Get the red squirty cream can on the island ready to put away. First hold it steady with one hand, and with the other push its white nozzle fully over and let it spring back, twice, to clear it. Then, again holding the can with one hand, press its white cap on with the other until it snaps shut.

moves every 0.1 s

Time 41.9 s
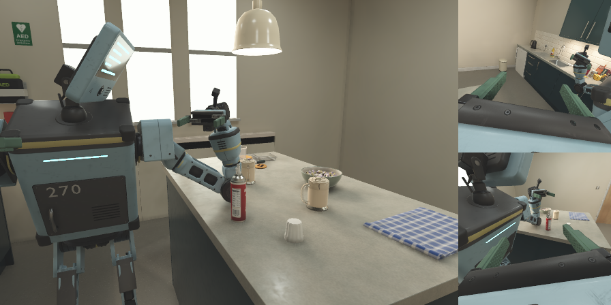C512 R379530402571509570570480432110e311594382 L471525462471510405404500529110e498596517

hold
hold
L499499499
L498497499501501502500
L496494498502501503500
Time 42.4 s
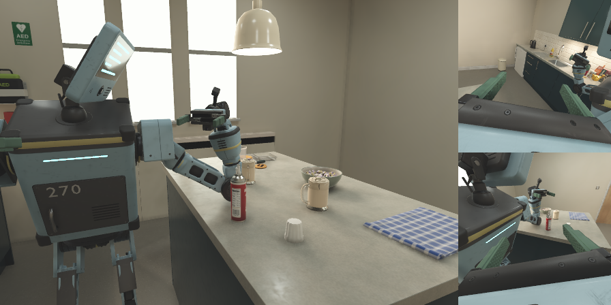C512 R379530402571509570570480432110e311594382 L471525462471511405404499529110e498595517

L495492497503501504500e508487501
L494491496504502505500e510483500
L493489495505502506500e511480502
L491488494506502507500e511477504
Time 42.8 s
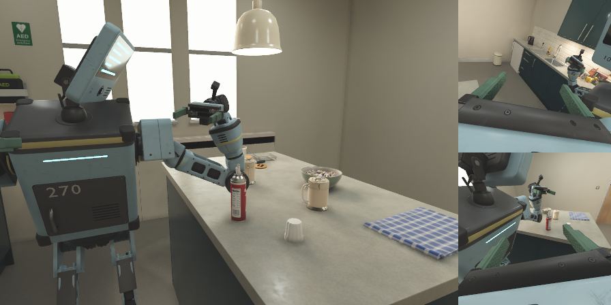C512 R379530402571509570570480432110e311594382 L468520460467515407406489531110e503587518

L489486494507501508500e512473505
L488486493508501509500e512470506
L487485492509500510500e511467507
L487485491510499511500e509464508
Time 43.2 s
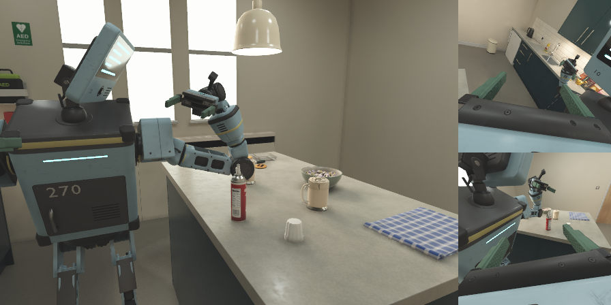C512 R379529402571509570570480432110e311594382 L462514457464523410409471529110e508574521

L486485491511497512500e507460510
L486486490512496513500e505458510
L486487489513494514500e503458512
L488490487514492514500e500457513
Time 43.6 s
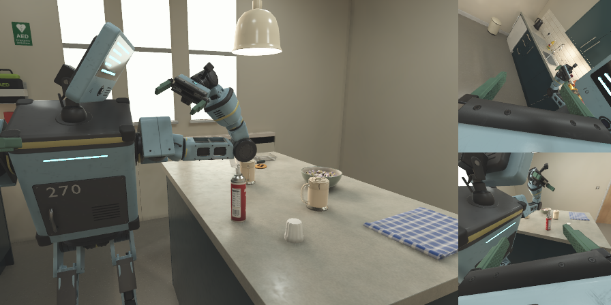C512 R379530402571509570570480432110e311594382 L457509453465532412414452517110e510555526

L494501484517489512500
L504517481521486508500
L513528482523485504500
L520533486524483502500e491467511
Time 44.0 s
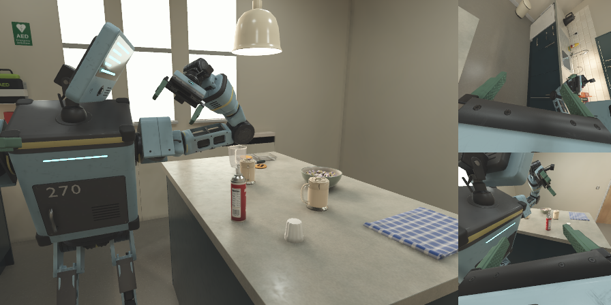C512 R379530402571509570570480432110e311594382 L458514445476554419421441483110e508538531

L524534492523481502500e487467514
L527532499522479502500e485469515
L529531504521478502500e484470513
L531529509520477502500e483472513
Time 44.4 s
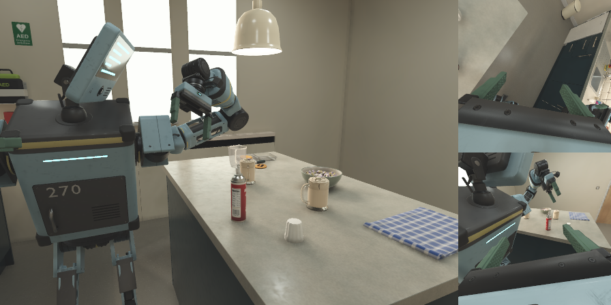C512 R379530402571509570570480432110e311594382 L471531444499581442437454437110e502524537

L532527514518476501500e482474514
L531524519517476501500e481476514
L530521523515476501500e480478513
L529518526514477501500e480480513
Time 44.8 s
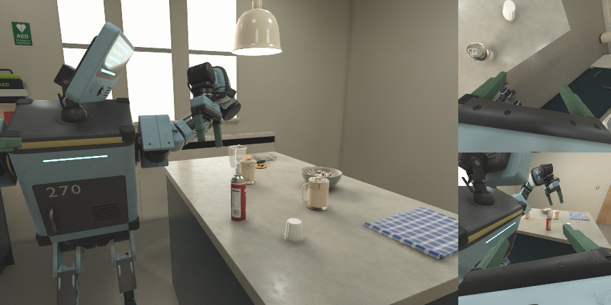C512 R379530402571509570570480432110e311594382 L485541453514593466466473410110e494514543

L527515528513477500500e480482512
L524513529511478500500e481484511
L520511529510480500500e482486510
L518509529509481500500e483488509
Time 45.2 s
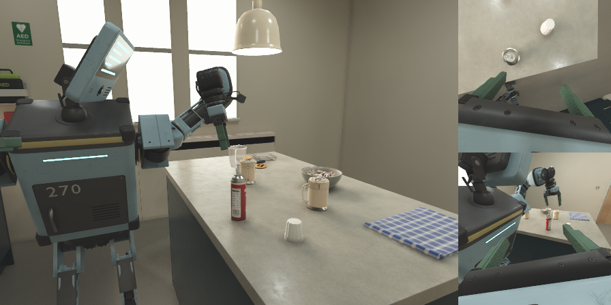C512 R379529402571509570570480432110e311593382 L494546464521597486493487401110e486507548

L515508526507483500500e484490508
L512505524506485500500
L509504521505487500500
L507503517504490500500
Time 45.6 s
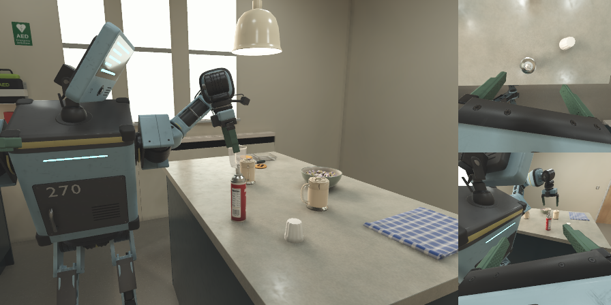C512 R379530402571509570570480432110e311594382 L500549475522598500517497401110e480504551

L505502513503493500500
L503501509502495500500
L501501505
hold
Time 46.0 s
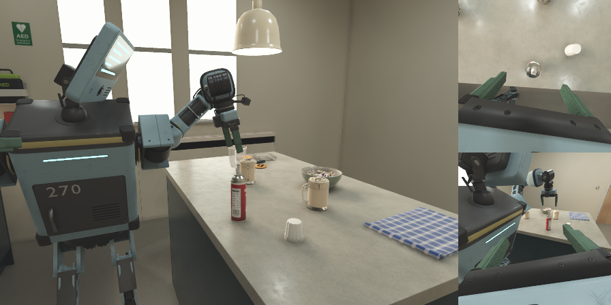C512 R379530402571509570570480432110e311594382 L501549479522597505525500403110e478503553

hold
L501510500500500500495
L502521501500500500486
L503532502
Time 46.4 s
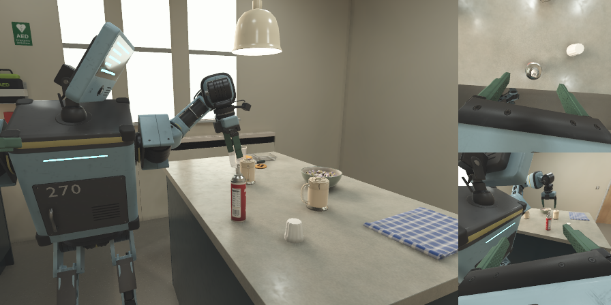C512 R379530402571509570570480432110e311594382 L502556479522597505525500403096e478505553

L503540503500500500492
L503544503
L504542503500500500497
L503535502
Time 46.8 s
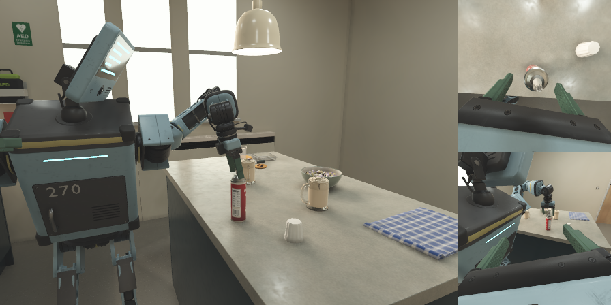C512 R379530402571509570570480432110e311594382 L503574481522598505524500403085e481509554

L503527501
L503521501
L503517501
L502510501
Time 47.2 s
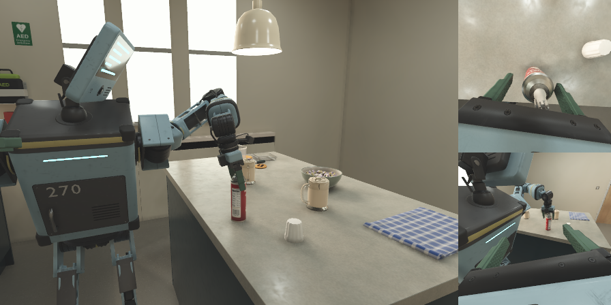C512 R379530402571509570570480432110e311593382 L504583481521598505524500403085e483510553

L501503500
hold
L500499500500500500460
L500500500500500500460
L500500500500500500460
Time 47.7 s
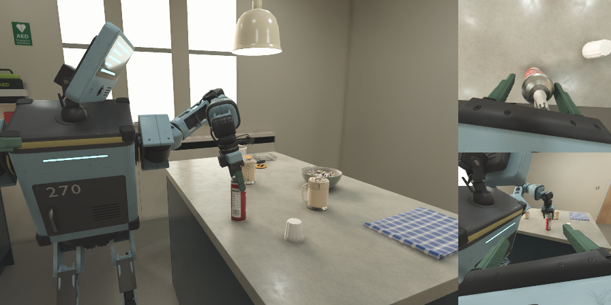C512 R379530402571509570570480432110e311593382 L504583481522597505524500403070e483510553

L500500500500500500460
L500500500500500500460
L500500500500500500490
L500500500500500500490
L500500500500500500490
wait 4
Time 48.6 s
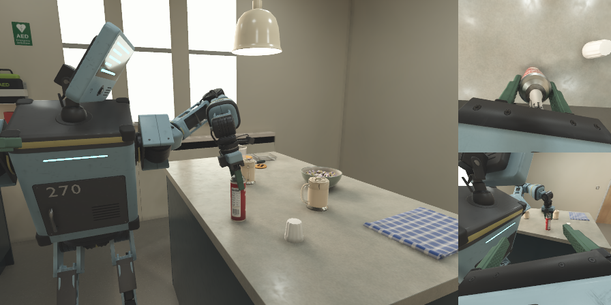C512 R379530402571509570570480432110e311594382 L504583481522598505524500403054e483510553

R506502499501501501500 L500490500
R512504497502503501500 L499480499
R518506496504504502500 L497477493500504499500
R523508494505506502500 L493480487500509499500
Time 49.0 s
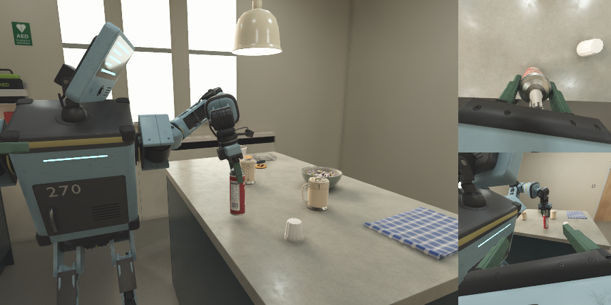C512 R385532401574508567568485428110e312594383 L503576479522597504520500402054e482509553

R529511493505507503500 L491489480500514500500
R532512493506508503500 L490498475500517500500
R533513493506508503500 L489502474500518500500
R532515493505508503500 L488501474500518500500
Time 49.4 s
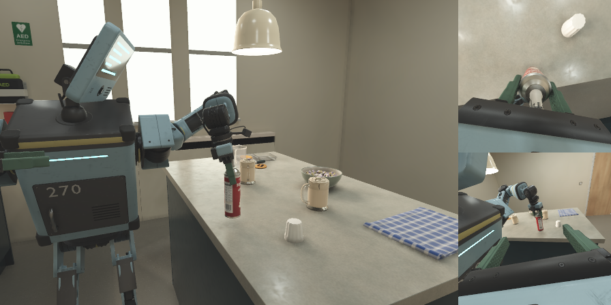C512 R397536398580506560560493421110e315597385 L499575470523597500498500400054e489512547

R531516494505508503500 L488500474500518500500
R531516495505508503500 L488501473500518500500e524517478
R531517496504508502500 L488501473500518500500e524520475
R530518497504508502500 L488501473500517500500
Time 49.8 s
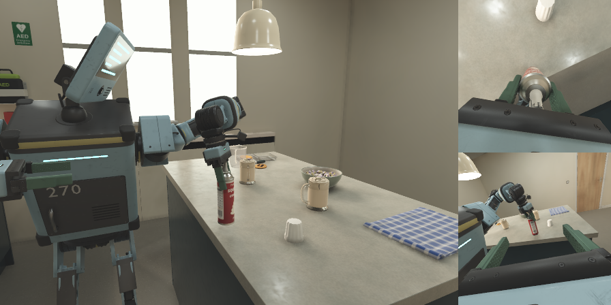C512 R411544395586506551551501414110e319601387 L494575459522597494471500404054e499519537

R530518498503508502500 L488501474500517500500
R529518498503508502500 L488500474500518500500
R529519500503508501500e512510511 L488500474500518500500
R528520501502508501500e513511513 L487500473500518500500
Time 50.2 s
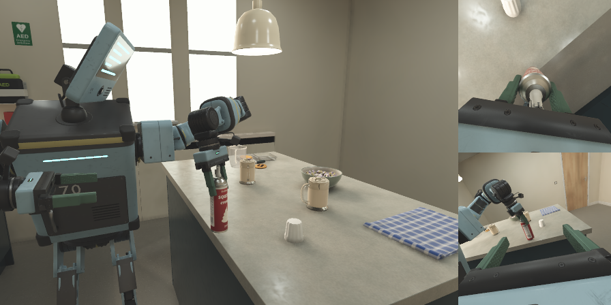C512 R426553395592506539539507408110e324605391 L488576446519598488444501417054e504518526

R528520503501507501500 L487500473499518500500
R527520505501507500500 L487500473499518500500
R527520507500507500500 L487500474500518500500
R526520509499507500500 L487500474500518500500
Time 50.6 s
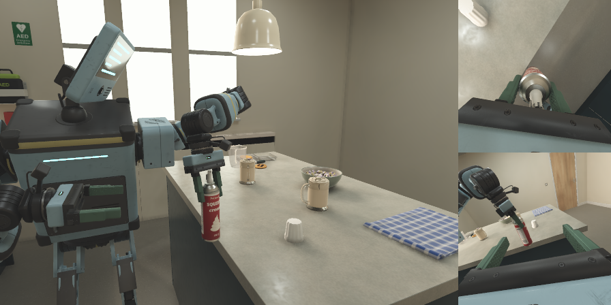C512 R438562397595506530529508405110e329609397 L482577435514598484424500435054e503509516

R525519511499506499500 L487500473499518500500
R524519514499505498500 L487500474499518500500
R523519516498505497500 L487500474500518500500
R521518517498505497500 L487500474500518500500
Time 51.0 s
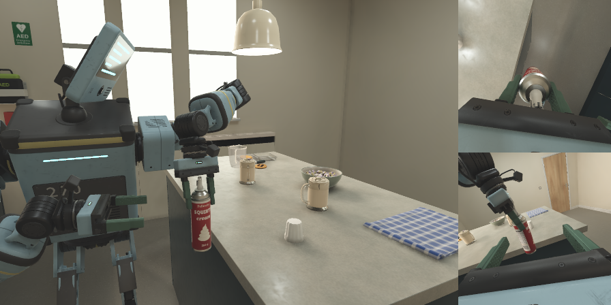C512 R449571404598504522522504402110e334614405 L477578423509598480409500458054e501504504

R517517517498503497500 L487500475500517500500
R514515516498502497500 L488500477500516500500
R511512513498502498500 L490500481499513500500
R507508509498502498500 L493499487499510500500
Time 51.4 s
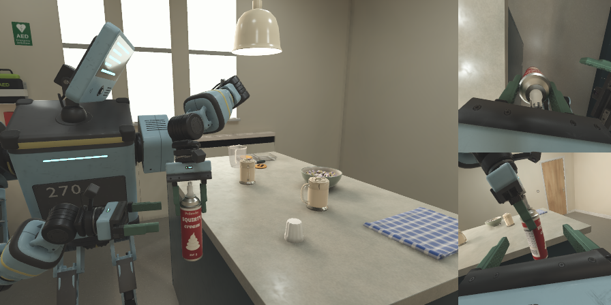C512 R455576410598500518518500402110e337618413 L472578414504597478402500479054e499502494

R503505505 L496499494
R501502502
L500499500
hold
hold
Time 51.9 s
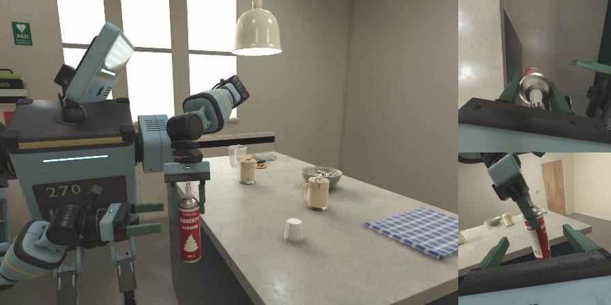C512 R455577411598500518518500402110e337619414 L471578413504597478402500482054e499502493

hold
R508499501500500500495
R518498503500500500485
R529497506
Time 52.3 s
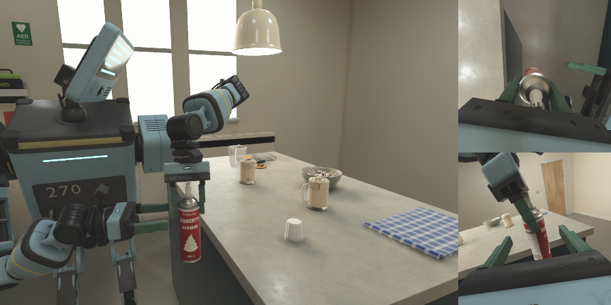C512 R459577411598500518518500402095e341618414 L471578413504597478402500482054e499502493

R534497508500500500495
R532497508
R527498505
R521499504
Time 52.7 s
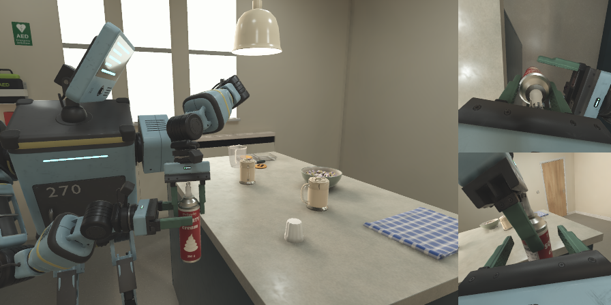C512 R473576414598500518518500402090e352613416 L471578413504597478402500482054e499502493

R517499503
R509500502
hold
hold
R500500500500500500460
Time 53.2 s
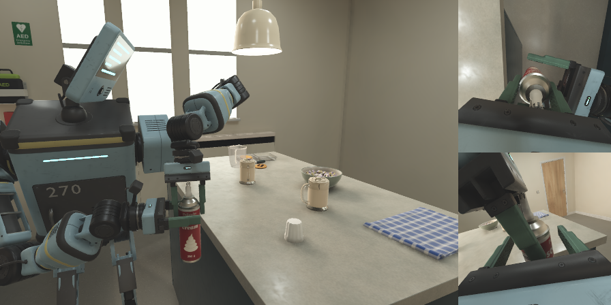C512 R477576415598500518518500402090e356612417 L471578413504597478402500482054e499502493

R500500500500500500460
R500499500500500500460
R500500500500500500460
R500500500500500500460
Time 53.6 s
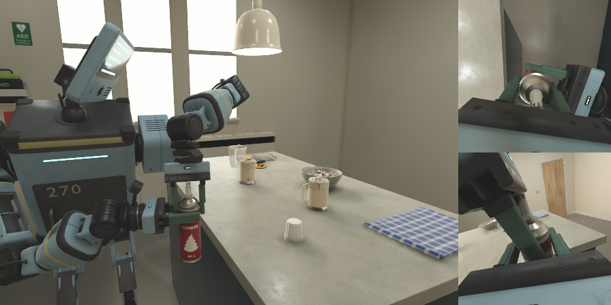C512 R478576415598500518518500402054e356612417 L471578413504597478402500482054e499502493

R500500501500500500490
R500500501500500500490
R500500501500500500490
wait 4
L500500500500500500514
hold
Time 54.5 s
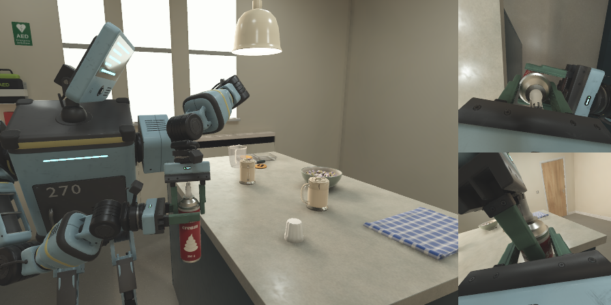C512 R478576415598500518518500402054e356612417 L471578413504597478402500482062e499502493

hold
L499500500
R499498499 L500496500
L500489500
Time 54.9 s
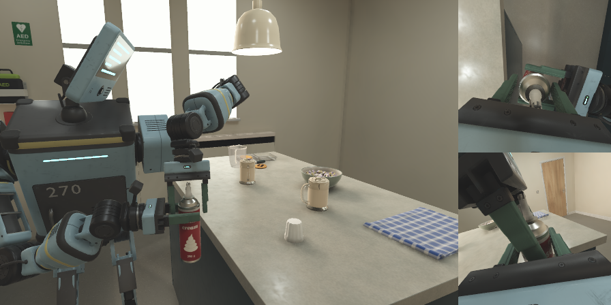C512 R477576415598500518518500402054e356612417 L471577413504597478402500482068e499501493

L500480502e500499507
L499473503499500500500
L498474507497500499478
L497480514494500498500
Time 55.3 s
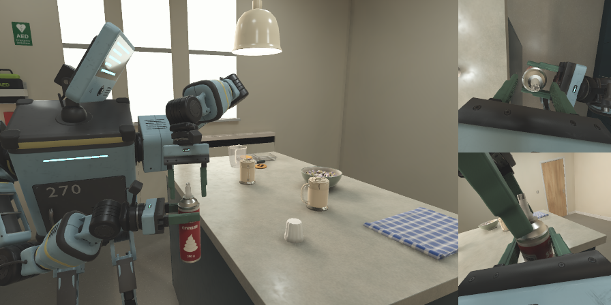C512 R477576415598500518518500402054e356612417 L471566415505597475402500482058e499500498

L497487518493500498465
L497491517493500499500
L498495511496500500500
L499498505498500500500
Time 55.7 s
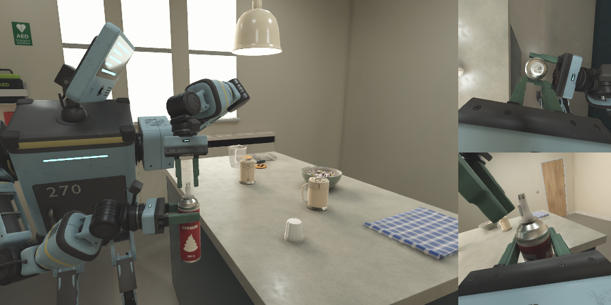C512 R477576415598500518518500402054e356612417 L470563421506594466402500482031e501504508

hold
hold
L500499500500500500469
hold
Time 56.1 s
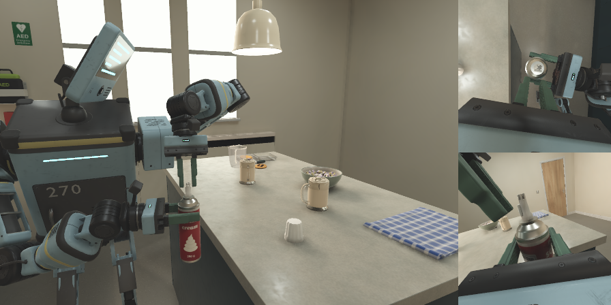C512 R477576415598500518518500402054e356612417 L470563422506594466402500482021e501504509

hold
hold
hold
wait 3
L501500494
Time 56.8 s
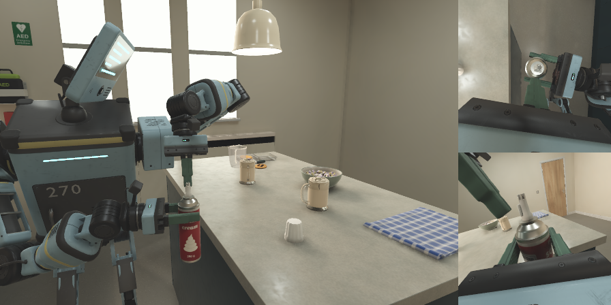C512 R477576415598500518518500402054e356612417 L470563421506594466402500482000e501504509

L502500488
L502501485
L502501485
L503499484
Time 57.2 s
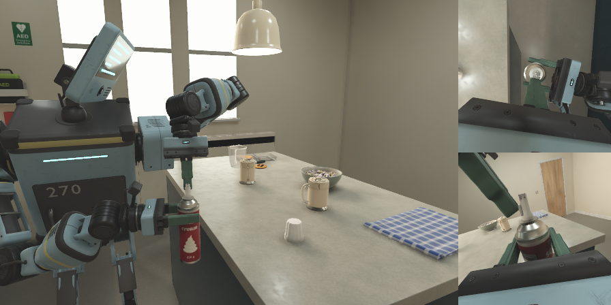C512 R477576414599500517517501401054e356612417 L470563417506594467402500482000e499501504

L503499484
L502500487
hold
hold
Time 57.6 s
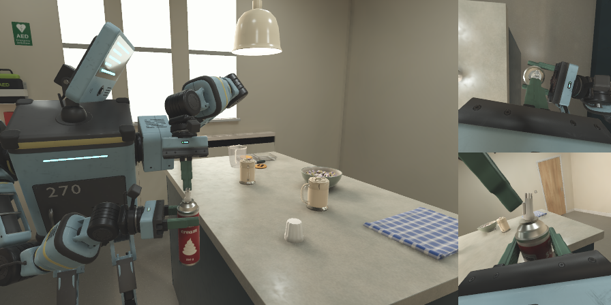C512 R477577412599501516516505401054e356612417 L471563413506594468402500482000e498500501

hold
hold
L501501503
L499501511
L498501516
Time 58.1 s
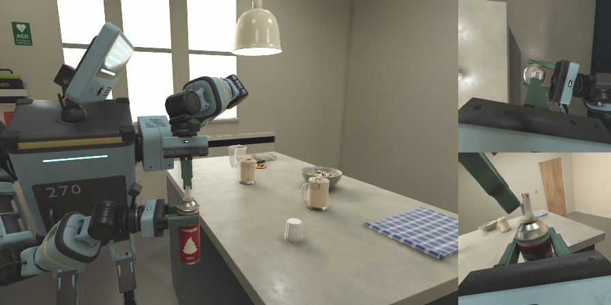C512 R477576413599500517517503401054e356612417 L470563416506594467402500482000e499501504

L498500515499500499500
L498500510
hold
L501500496
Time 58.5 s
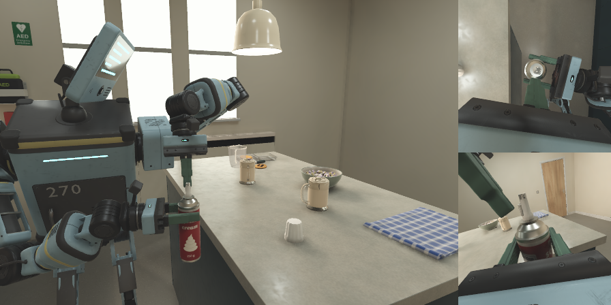C512 R477576415598500518518500402054e356612417 L470563420506594466402500482000e500502508

L502500490
L502501486
L502501486
R500499504499499500500 L503500485e500499488
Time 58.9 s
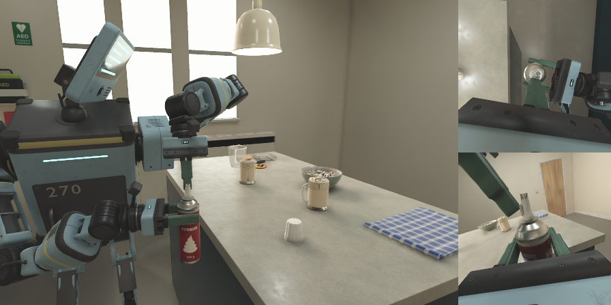C512 R477576413599500517517502401054e356612417 L470563416506594468402500482000e499500503

L503500484
L503500488
L502500491
hold
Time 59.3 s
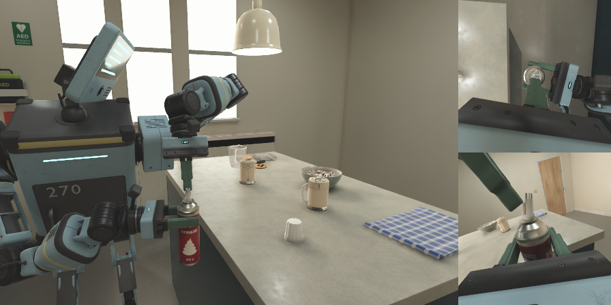C512 R477577412599501516516505401054e356612417 L471562413506595468402501482000e498500500

hold
hold
L500502503
L499501512
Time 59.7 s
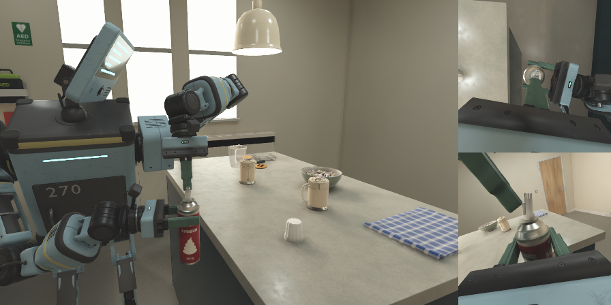C512 R477577413599501517517503401054e356612417 L470563415506595468402500482000e499500502

L498499518
L500496520
L509485518
L521475514500499500500
